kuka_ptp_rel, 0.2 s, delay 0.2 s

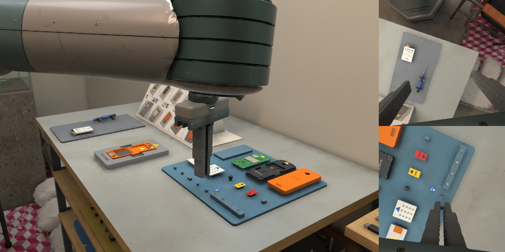R joints 95 86 -105 122 -95 81 -42, 422 -499 59, 0 0 -100, -98 21 0, 7. L joints 110 34 -98 97 107 -92 62, 612 166 259, 0 0 -100, 0 100 0, 128. Torso joints 710. Base. Camera -183 -811 402, 82 47 -33, 50 -87 0

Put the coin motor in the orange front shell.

R: PTP_REL {A1 0.41, A2 -5.62, A3 -0.86, A4 3.25, A5 0.07, A6 -1.05, A7 8.71}
R: GRIP(7.6)
L: PTP_REL {A1 0.07, A2 -0.01, A3 -0.10, A4 0.10, A5 0.03, A6 0.09, A7 0.08}
